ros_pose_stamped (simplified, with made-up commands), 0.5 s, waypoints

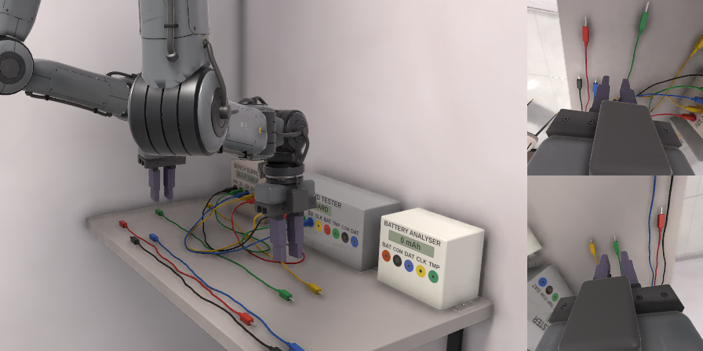R 307 -73 87, 0 -10 -100, -100 -4 0, 22. L 248 368 86, 0 10 -100, 100 3 0, 22. Base. Camera -226 -906 476, 49 84 -25, 87 -50 1
right_pose: {position: {x: 0.3075, y: -0.0728, z: 0.0865}, orientation: {x: 0.721, y: -0.691, z: 0.036, w: 0.035}}
right_gripper: {position: 0.0221}
left_pose: {position: {x: 0.2482, y: 0.3676, z: 0.0860}, orientation: {x: -0.696, y: -0.716, z: -0.035, w: 0.035}}
left_gripper: {position: 0.0221}
base: {forward: 0.0000, left: 0.0000, turn_left: 0.000}

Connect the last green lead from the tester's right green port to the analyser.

right_pose: {position: {x: 0.3066, y: -0.0717, z: 0.0739}, orientation: {x: 0.721, y: -0.691, z: 0.036, w: 0.035}}
left_pose: {position: {x: 0.2715, y: 0.4468, z: 0.0904}, orientation: {x: -0.696, y: -0.716, z: -0.035, w: 0.035}}
base: {forward: -0.0001, left: 0.0001, turn_left: 0.000}
